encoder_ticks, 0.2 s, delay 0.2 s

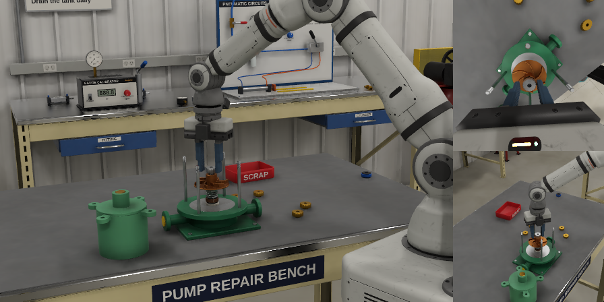R joints -13 34 90 0 56 74, 630 125 150, 0 -1 -100, -88 -48 0, 35. Torso joints 569. Camera -557 1069 544, 74 -63 -23, -65 -76 -2
1906,2434,3069,2043,2689,2893,35,569

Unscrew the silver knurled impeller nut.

1908,2434,3071,2046,2687,3309,16,569
